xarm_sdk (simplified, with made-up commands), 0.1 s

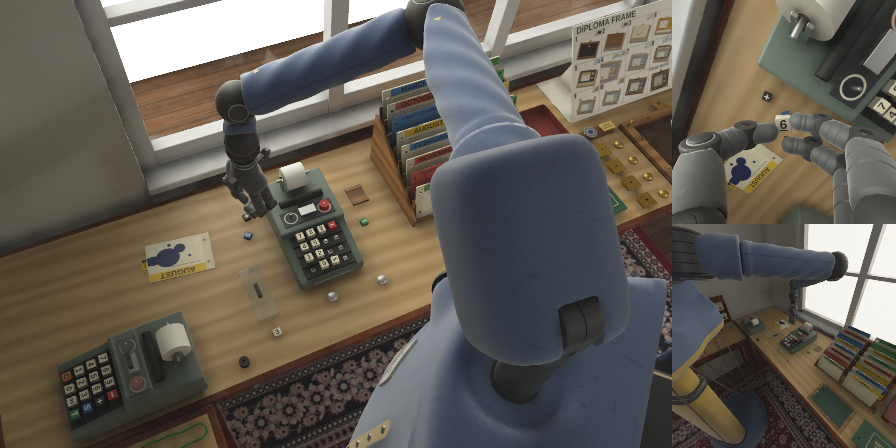R 674 -475 125, 3 -1 -100, -98 22 -4, 8, tips 0 -18 159, 15 15 161, -15 8 159. Base. Camera 140 210 1357, 21 -50 -84, -90 -44 3
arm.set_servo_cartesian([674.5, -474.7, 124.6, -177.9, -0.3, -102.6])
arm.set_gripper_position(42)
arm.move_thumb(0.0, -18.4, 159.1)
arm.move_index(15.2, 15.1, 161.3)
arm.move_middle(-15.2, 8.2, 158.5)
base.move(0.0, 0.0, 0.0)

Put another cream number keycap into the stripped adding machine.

arm.set_servo_cartesian([605.7, -482.0, 143.0, -177.6, 0.1, -84.3])
arm.set_gripper_position(0)
arm.move_thumb(0.0, -14.3, 157.0)
arm.move_index(15.2, 9.5, 158.7)
arm.move_middle(-15.2, 8.7, 158.3)
